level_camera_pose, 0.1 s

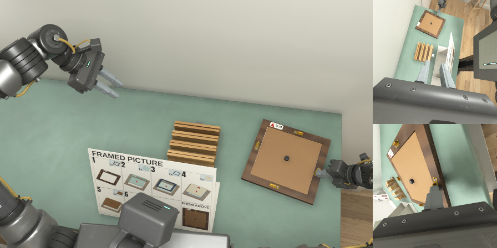R 353 1259 431, -56 77 32, 67 64 -38, 0. L -270 790 528, 56 82 -11, -19 0 -98, 26. Camera 1295, -9 88 46, 100 10 0
R588815358444577532567564462000 L432697382556582489481500402026

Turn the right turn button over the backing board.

R585815359444577532567564462000 L432698382
